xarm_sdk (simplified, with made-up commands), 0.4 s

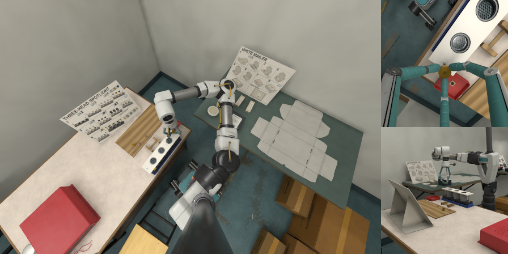R 412 -160 165, 0 0 -100, 96 29 0, 19, tips 0 -15 199, 14 8 199, -15 9 199. Base. Camera 131 -47 987, 26 -25 -93, -70 -71 0
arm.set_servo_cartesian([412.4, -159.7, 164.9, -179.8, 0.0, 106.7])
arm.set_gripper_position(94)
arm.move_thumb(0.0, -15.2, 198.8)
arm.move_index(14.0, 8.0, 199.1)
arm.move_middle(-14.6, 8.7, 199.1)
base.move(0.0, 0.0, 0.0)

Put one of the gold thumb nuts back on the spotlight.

arm.set_servo_cartesian([411.4, -160.2, 131.7, -179.9, 0.1, 106.7])
arm.set_gripper_position(22)
arm.move_thumb(0.0, -6.7, 196.0)
arm.move_index(2.8, 1.0, 195.1)
arm.move_middle(-2.5, 1.7, 194.4)
base.move(0.0, -0.1, 0.0)
